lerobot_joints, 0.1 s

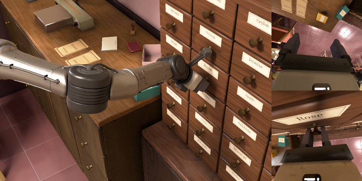R joints 94 75 -115 86 -117 29 -139, 590 -587 282, 70 -12 -70, -17 -99 0, 25. L joints 109 8 -96 59 108 -97 51, 621 24 517, 0 0 -100, 0 -100 0, 94. Torso joints 524. Base. Camera -182 -1203 1079, 48 60 -64, 75 -66 -6
{"right_j1.pos": 94.1, "right_j2.pos": 75.3, "right_j3.pos": -114.7, "right_j4.pos": 86.2, "right_j5.pos": -117.1, "right_j6.pos": 29.2, "right_j7.pos": -139.2, "right_grip.pos": 27, "left_j1.pos": 109.3, "left_j2.pos": 8.1, "left_j3.pos": -96.4, "left_j4.pos": 59.2, "left_j5.pos": 108.3, "left_j6.pos": -96.7, "left_j7.pos": 51.1, "left_grip.pos": 100, "t1.pos": 523.9, "forward.pos": 0.0, "left.pos": 0.0, "turn_left.pos": 0.0}

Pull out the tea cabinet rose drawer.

{"right_j1.pos": 94.1, "right_j2.pos": 75.3, "right_j3.pos": -114.7, "right_j4.pos": 86.2, "right_j5.pos": -117.2, "right_j6.pos": 29.2, "right_j7.pos": -139.1, "right_grip.pos": 1, "left_j1.pos": 109.3, "left_j2.pos": 8.1, "left_j3.pos": -96.5, "left_j4.pos": 59.2, "left_j5.pos": 108.3, "left_j6.pos": -96.7, "left_j7.pos": 51.1, "left_grip.pos": 100, "t1.pos": 523.9, "forward.pos": 0.0, "left.pos": -0.1, "turn_left.pos": 0.0}
